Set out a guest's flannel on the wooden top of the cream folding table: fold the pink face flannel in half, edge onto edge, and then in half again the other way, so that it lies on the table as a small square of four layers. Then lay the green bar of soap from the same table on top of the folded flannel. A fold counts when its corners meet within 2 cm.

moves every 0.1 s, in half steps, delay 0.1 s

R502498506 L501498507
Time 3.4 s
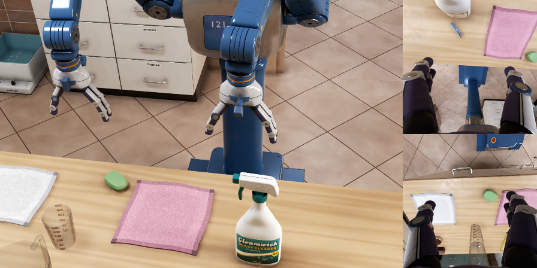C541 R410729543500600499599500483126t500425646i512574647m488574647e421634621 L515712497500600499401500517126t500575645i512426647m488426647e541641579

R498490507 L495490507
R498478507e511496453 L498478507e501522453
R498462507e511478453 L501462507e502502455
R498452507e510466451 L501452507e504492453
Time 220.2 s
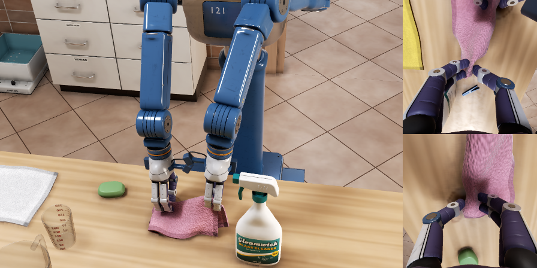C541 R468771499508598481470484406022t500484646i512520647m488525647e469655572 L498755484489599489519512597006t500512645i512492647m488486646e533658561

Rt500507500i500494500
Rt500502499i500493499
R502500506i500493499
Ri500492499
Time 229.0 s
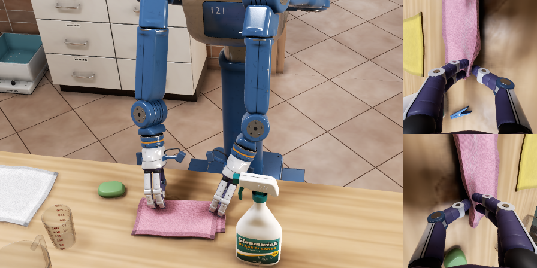C541 R461771499506585448484449415004t500494643i512512647m488518646e468650575 L500770492458582461516550585005t500511645i512491647m488486646e533653563

hold
hold
hold
hold
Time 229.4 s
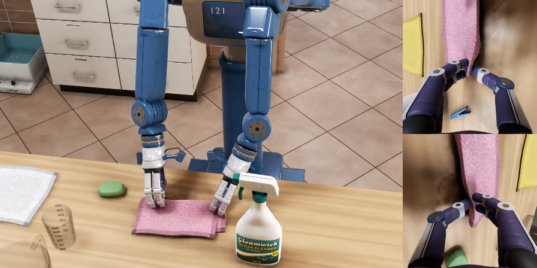C541 R461771500506585448484449415004t500494643i512512647m488518646e468650575 L500770492457581461517550585005t500511645i512491647m488486646e534653563

hold
L500500510
hold
hold
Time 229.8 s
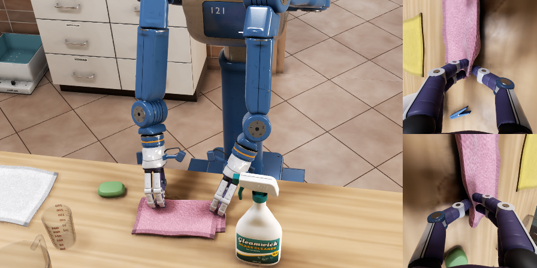C541 R461771500506585448484449415004t500494643i512512647m488518646e468650575 L500770492457581461516550585005t500511645i512491647m488486646e534653563

R504502518499500498500 L501500514
R505502519498500497500t500504498i500493497m500496499 L502500519500500503500t500497498i500504497m500502499
R505502522498500497500t500488501i500507499m500506500 L502498522499500506500t500510500i500490499m500491500
R505502522499500496500t500474503i500520500m500515501 L502500522t500522501i500480500m500482501
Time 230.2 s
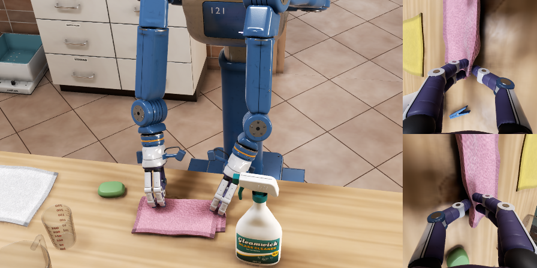C541 R462771501507585447483449416004t500494643i512512647m488518646e468649575 L500770493457581460516550585006t500511645i512490647m488485646e534653563

R505500522499500496500t500473502i500523500m500517501 L502498522501502504500t500524501i500478500m500480501
R505500519499500496500t500478501 L502498522502502503500i500480500
R506498521501498494500 L501494520504502505500
R506496521503498495500t500490501 L501492517505502503500t500506500
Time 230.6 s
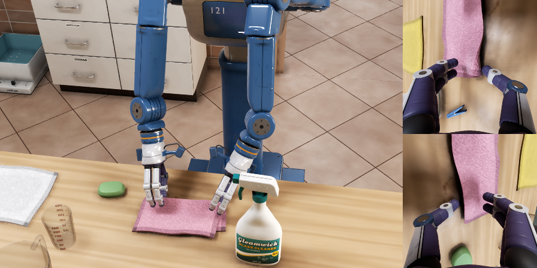C541 R462770503509584447481449416046t500470645i512533647m488534647e467648576 L500770495454580461515550585048t500533645i512469647m488467647e534652563

R505486519508498494500t500491501i500501500 L501482514508502504500i500498500m500499500
R505474516514498492500 L501470514512502503500t500501500
R504464515515496490500t500499500 L500464513515502503500
R502464512517496492500t500502500 L497462510517502502500
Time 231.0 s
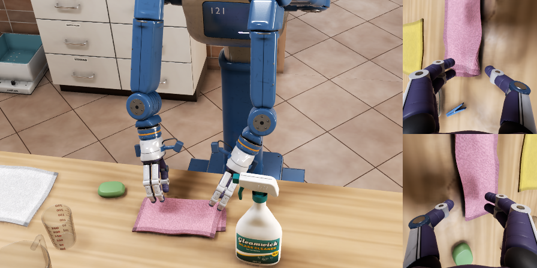C541 R462766504514587453480456412057t500461646i512535647m488535647e466645577 L500765497452582467515544588055t500537645i512465647m488465647e536649564

R497472502518498494500t500503500 L497470502518502496500
R493482491519498495500 L494478492518500491500
R488488484519498495500 L490486485518500488500
R484494480520500497500 L488494482519498485500
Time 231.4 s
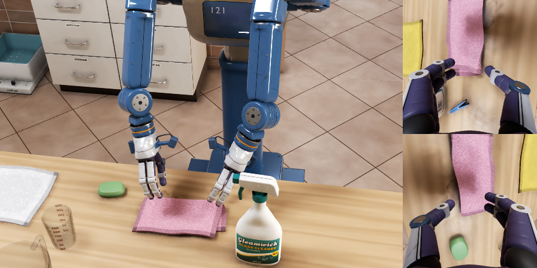C541 R461760502518591464481468407055t500463646i512535647m488535647e462643579 L500760495455587478517533593054t500537645i512465647m488465647e538646565

R483494478522500498500 L488494479519498482500
R483494478520500499500 L489494480518498481500
R484492477520500499500 L491492479516498482500
R485492478520500499500 L491494482516496482500
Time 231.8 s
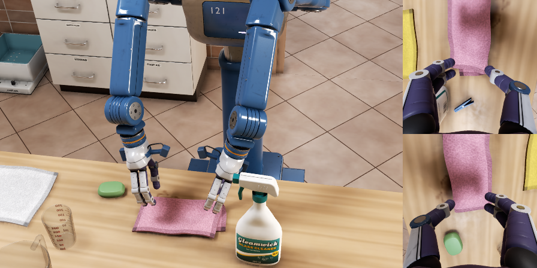C541 R457759497520595478480482404055t500463646i512535647m488535647e457648576 L497759489467594489519518597054t500537645i512465647m488465647e537651562

R488492482518500501500 L490494485515496483500
R490494487514500502500 L497498492513498484500
R495496497
R501498504503500500500 L503498510502500496500
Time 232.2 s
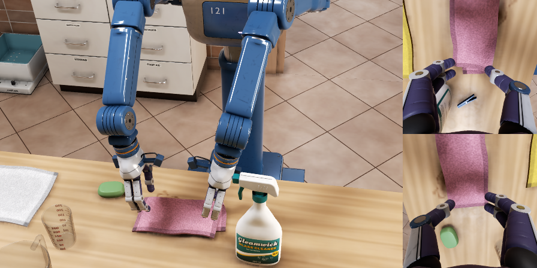C541 R454759492519598490480494402055t500463646i512535647m488535647e454656572 L496759485478598498518506598054t500537645i512465647m488465647e537661558

R503496508
hold
hold
hold
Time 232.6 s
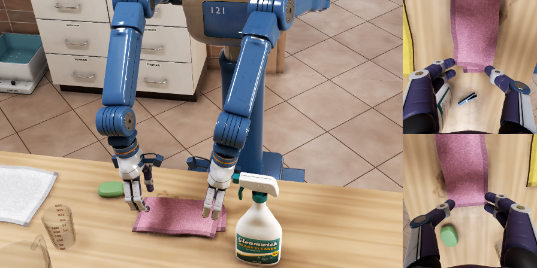C541 R454758492519598490480494402055t500463646i512535647m488535647e454658571 L496758485479598497518507598054t500537645i512465647m488465647e536661557

L501504514
R503500508 L502504516
L502504516
hold
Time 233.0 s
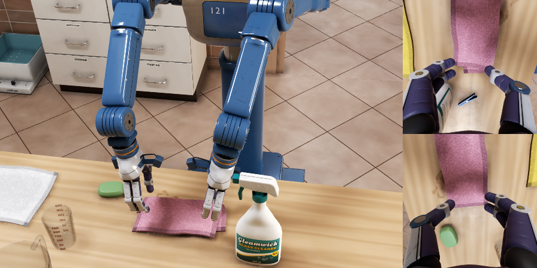C541 R454759492519598490480494402055t500463646i512535647m488535647e454658571 L496758484479598497518506598054t500537645i512465647m488465647e536662557

hold
L502502516
R506498508500502500500t500493500i500508500m500508500 L502502516501504502500
R508498507499504498500 L501500514498512501500
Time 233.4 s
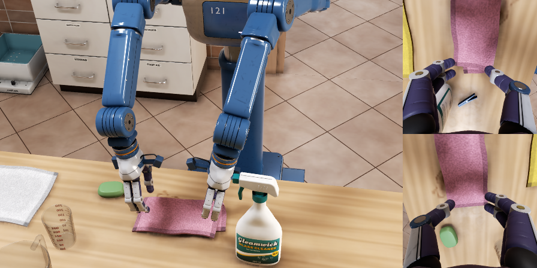C541 R454759492519598490480494402055t500463646i512535647m488535647e454658571 L496759484479598497518507598054t500537645i512465647m488465647e536662557

R512500506499508498500 L503500513493522501500
R517500505499510498500 L502500512490530500500
R520500502499512498500 L500500510488534502500
R520498502499512498500 L502496509487536503500
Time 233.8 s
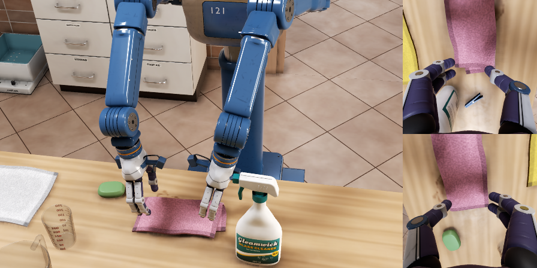C541 R456759492519598488474494404069t500457646i512542647m488543647e455657571 L496759484478597495533512594054t500537645i512465647m488465647e536661558

R520500502499512498500 L502496509487536503500
R520498502499512498500 L501496507488536502500
R521498504499514498500 L499498508487538500500
R521500504499514498500 L499498508486538501500
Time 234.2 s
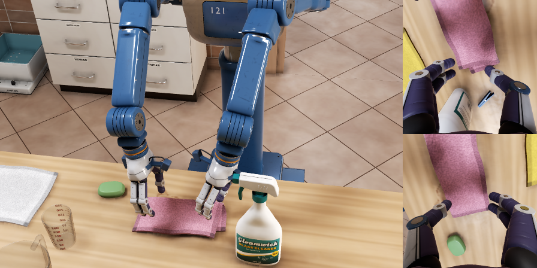C541 R460759491518597486465493407069t500457646i512543647m488543647e458657571 L496759484476597492555520581054t500537645i512465647m488465647e536659558

R520500502499512498500 L499496508487536503500
R522500503500512497500 L501496507487538503500
R522500503500514497500 L499496506486538501500
R522500503499514498500 L499498506487536500500
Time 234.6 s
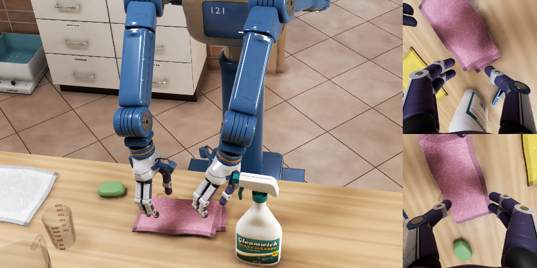C541 R464760490518597485456494410069t500457646i512543647m488543647e460657571 L496759484473596490574528561054t500537645i512465647m488465647e537657559

R524500501499516498500 L499498508488536502500
R525500503499516498500 L499500508487536503500
R525500503499514498500 L498500507487534503500
R522500503499510498500 L498500507488532502500
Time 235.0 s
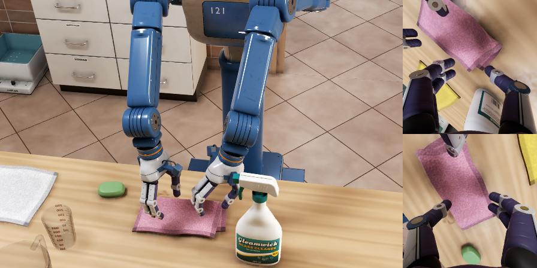C541 R468761489516597482446494416069t500457646i512543647m488543647e464657571 L496759484470595488587532538054t500537645i512465647m488465647e537657559

R518502504500506497500 L498500507490528500500
R512502506500504497500 L499500508490524500500
R509502505 L498502507491524502500
R511502504 L498502507491524502500
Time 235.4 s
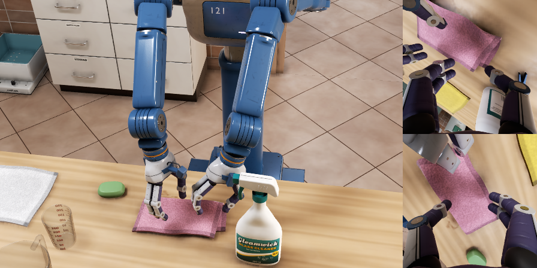C541 R470762489516597482442494419069t500457646i512543647m488543647e466657571 L496760483468594487592534519054t500537645i512465647m488465647e538657559

R514504504 L498506507493522501500
R517508505 L495508507490522500500
R517510505 L492510506490522500500
R518512504 L492514506490522500500
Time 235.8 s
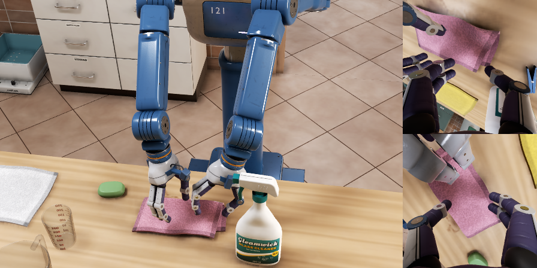C541 R473763488516597482442494419069t500457646i512543647m488543647e467659571 L496762483466593487594535502054t500537645i512465647m488465647e538658558

R518512504 L492514506490522500500
R517512505 L495516507491520502500
R515516506 L495516507491516502500
R511518507 L496518508494510502500
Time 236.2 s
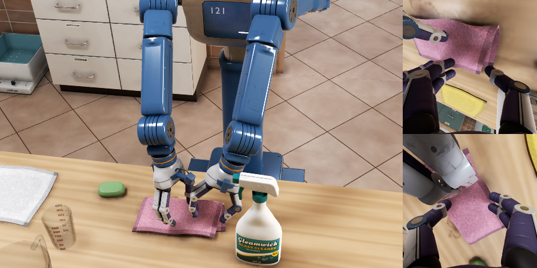C541 R475766488516597482442494419069t500457646i512543647m488543647e468661570 L494765482464592486593534486054t500537645i512465647m488465647e538661557

R508520507 L497520510497506500500
R505520506 L497520510
R503518508 L499514508
R503508508 L499506508500502503500
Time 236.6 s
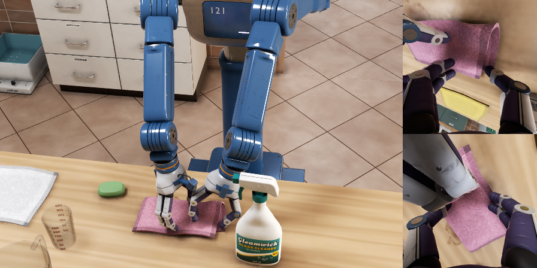C541 R476771488516597482442495419069t500457646i512543647m488543647e469665569 L494770482464592485593533482054t500537645i512465647m488465647e538664556

Rt500499500
hold
hold
hold
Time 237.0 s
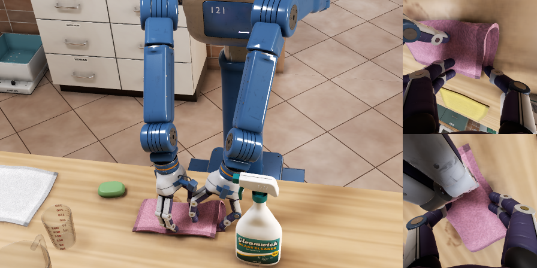C541 R476772488516597482442494419069t500457646i512543647m488543647e468666568 L494770482464592485592534482054t500536645i512465647m488465647e538665555

L496500498
L494500489
L494502482
Rt500498499m500500499 L496504485501500502500
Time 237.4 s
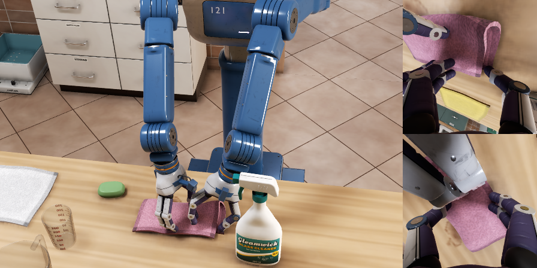C541 R476772488516597482442494419069t500456646i512543647m488543647e468666568 L493770480464592485592534482053t500535645i512465647m488465647e538667555

L498508491503500500500
L500510497t500503501
L504510505503500500500
Rt500499501m500501501 Lt500504501
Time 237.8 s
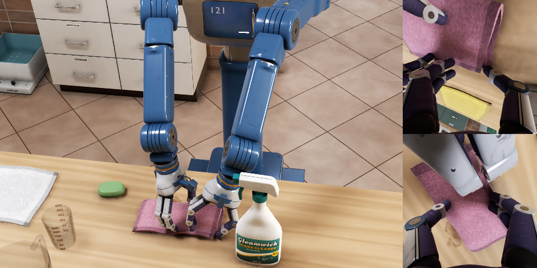C541 R476772488516597482442494419070t500456645i512543647m488543646e468666568 L492770475464592485592533482051t500534645i512465647m488465647e539672553

Lt500505501
hold
Lt500506501
Rt500501500i500498500m500498500 Lt500507501i500499500m500499500
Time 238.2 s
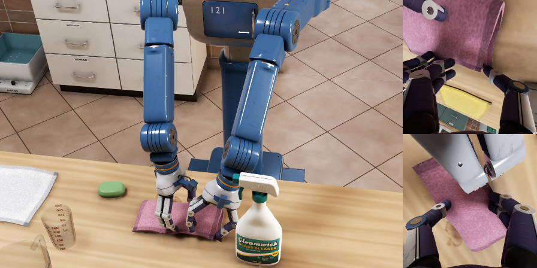C541 R476772488516597482442494419070t500456645i512543647m488543647e468666568 L492770475464592485592533482052t500534645i512465647m488465647e540673552

R501486507t500503500i500497500m500497500 L507498522t500513501i500494500m500494500
R496468508t500508499i500494499m500494499 L506478523506496501500t500515500
R489462509500492500500t500511499i500492499m500492499 L507472528508488501500t500513500
R482470512500484500500t500499500i500501500m500501500 L506476531510480500500t500502499
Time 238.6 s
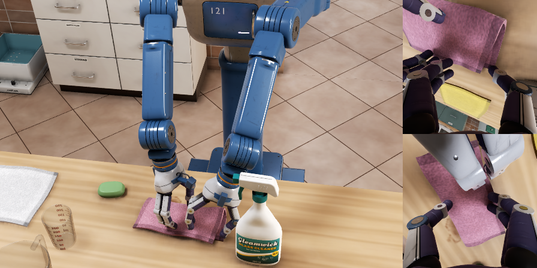C541 R475768488516597482442494419061t500461645i512539646m488539646e468663569 L492767475464592485593534485068t500546646i512461647m488461647e540670553

R474480513498478501500 L508486532514474499500t500496500
R479490512500482500500 L506494526512478498500t500494500
Rm500502500
hold
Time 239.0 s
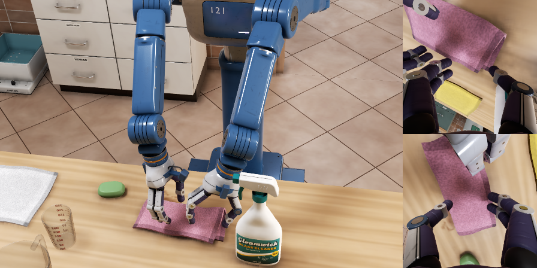C541 R470765489518597484452494412065t500459645i512540647m488541647e465661570 L494764478467593486594534501067t500544646i512459647m488460647e539665555

R505496506
hold
hold
hold
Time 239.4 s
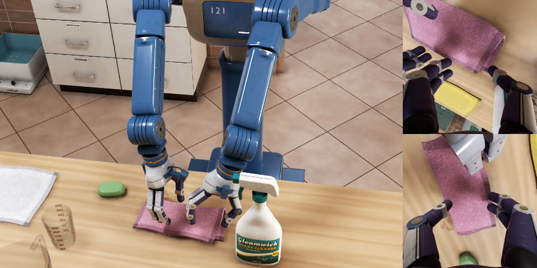C541 R470765489518597484452494412066t500458645i512541647m488541647e465661570 L494764478467593486594534502066t500543646i512459647m488460647e538665555

R497496510500494500500 L503498513503494500500
R493496511500490500500 L505496516507486499500
R486494514500484500500 L505494519513476500500
R480494516500480500500 L506492521516472500500
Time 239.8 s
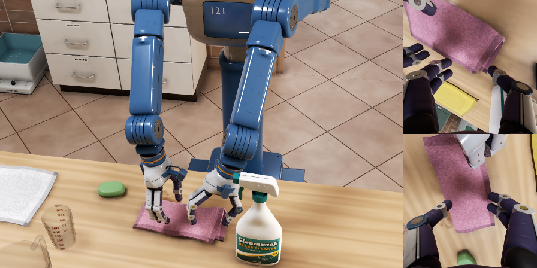C541 R469765489518597485456494410066t500458645i512541647m488541647e464661570 L494764478468594487594533509066t500543646i512459647m488460647e538665555

R478494517500478500500 L507494522516468500500
R478494517500478500500 L510496523516468498500
R478494517500478500500 L510496523517466499500
R477494516501478502500 L510496523517466499500
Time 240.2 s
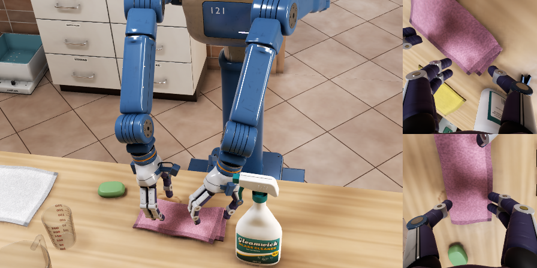C541 R464765492520597488470495405066t500458645i512541647m488541647e460660570 L496763480472595490589530533066t500543646i512459647m488460647e538664556

R478496515501480502500 L509500524519468498500
R478496515500482500500 L506504523520468497500
R483500514500488500500 L506510523520468497500
R484502512500492500500 L507514525520466497500
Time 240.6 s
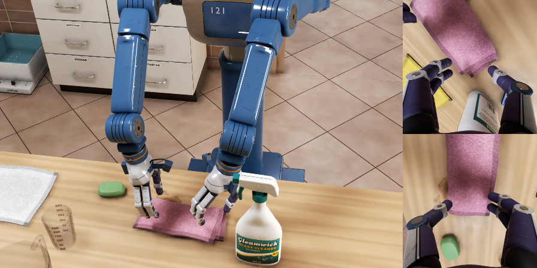C541 R459764494520598491483495402066t500458645i512541647m488541647e457660570 L497762481475597494579524557066t500543646i512459647m488460647e538664555

R489506512 L507518528519466495500
R490506510 L508522532521468494500
R489508509 L506526533522470495500
R489508509 L507528535522472495500
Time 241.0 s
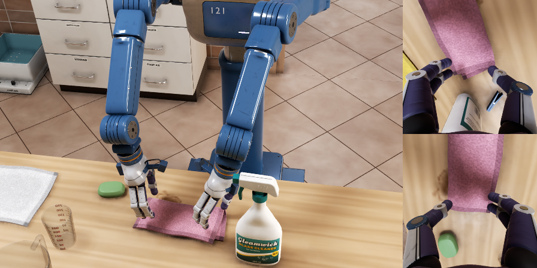C541 R456766495520598492485495401066t500458645i512541647m488541647e454661570 L497764482478598500564514576066t500543646i512459647m488460647e538669554

R492508509 L510528535519476495500
R496506508 L511526537516484495500
R498504507 L511526540513490494500
R499504506 L512528541512492496500
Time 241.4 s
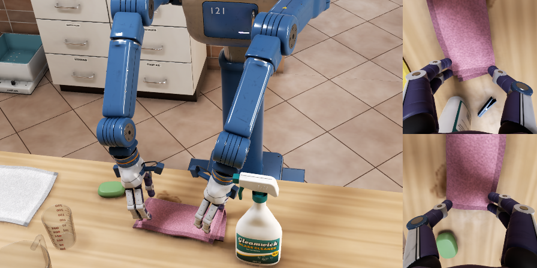C541 R454768495520598492485495401066t500458645i512541647m488541647e453662570 L496766482479598505551507586066t500543646i512459647m488460647e538675553

R501508507 L515532542510494497500
R502514509 L515536542510496497500
R502518509 L516538543
R502516506 L518538545508498497500
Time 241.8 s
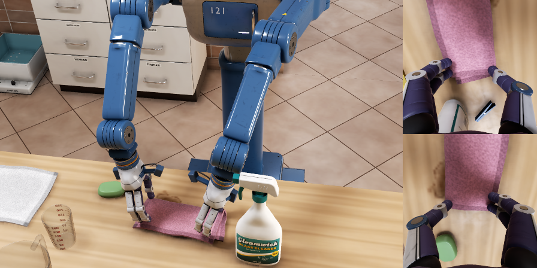C541 R453770495520598492485495401066t500458645i512541647m488541647e452664569 L495770482480598507548504588066t500543646i512459647m488459647e538680552

R502510506
hold
L516518543
Lt500499500
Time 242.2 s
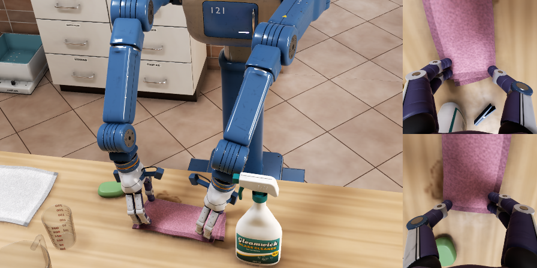C541 R453772495520598492485495401066t500458645i512541647m488541646e452665569 L496772482480598506547504588066t500542646i512459647m488459647e538682552

R502500509 L515518542
R500500510500496500500 L512520544507498499500
R497502510500494500500 L510522548507496499500
R496502508500492500500 L507522551506492498500t500500499
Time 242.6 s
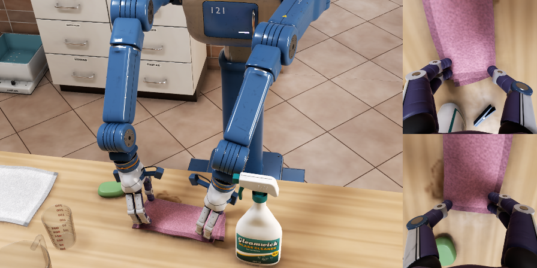C541 R453772495520598492487495401066t500458645i512541647m488541646e452665569 L496772483479598506546504589066t500542646i512459647m488459647e538682552

R493502508502490499500t500499500 L505520552506490498500
R492504509502488499500 L504518550506490498500
R492504509500490500500t500499501 L503514546504490499500t500502500
R495498507493492501500t500499501 L500508536497492502500
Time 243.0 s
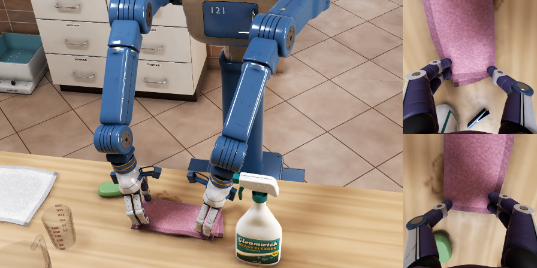C541 R452772495521598494494495400066t500458645i512541647m488541646e451667569 L494772485479598504540505592065t500541645i512459647m488458647e537677553

R498494507484496500500 L501500527491494507500t500502501
R497494510482504496500 L502494519487492513500
R495494509481512495500 L507494515486486514500t500503501
R492496506487520493500 L510496510491476515500
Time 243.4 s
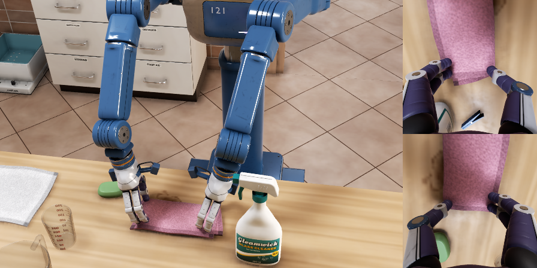C541 R451771495522596485494486401066t500458646i512541647m488541646e450663570 L495771487474596495533514593064t500540645i512459647m488459647e536668556

R489498506491526489500 L512500508498468514500t500504501
R489500506494528487500t500499500 L514502504503464513500t500504501
R491500507496526488500 L512502506503468510500t500504501
R492500506497522490500 L511502507502474509500
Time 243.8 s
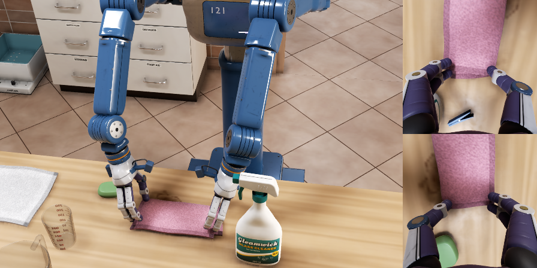C541 R449771496525594476475482405066t500458646i512541647m488541646e447659572 L497771487468594487510517598065t500541646i512459647m488459647e537662557

R495500504497516492500 L506502508501482507500t500504500
Rt500500499
hold
Lt500504500
